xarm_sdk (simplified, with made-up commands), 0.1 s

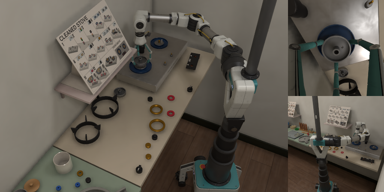R 548 -488 125, 0 0 -100, -27 96 1, 90, tips 0 -50 199, 45 26 199, -44 27 199. Base. Camera 458 1172 1434, 3 -71 -70, -100 -4 0
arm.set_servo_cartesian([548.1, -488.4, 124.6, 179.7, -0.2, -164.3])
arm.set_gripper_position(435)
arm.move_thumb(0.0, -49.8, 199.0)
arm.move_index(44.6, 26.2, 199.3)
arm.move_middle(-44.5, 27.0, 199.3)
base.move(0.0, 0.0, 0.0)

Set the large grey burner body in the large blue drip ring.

arm.set_servo_cartesian([548.3, -488.7, 109.0, 179.7, -0.1, -164.3])
arm.set_gripper_position(364)
arm.move_thumb(0.0, -30.6, 197.4)
arm.move_index(18.5, 11.9, 195.3)
arm.move_middle(-17.7, 12.5, 195.3)
base.move(0.0, -0.1, 0.0)
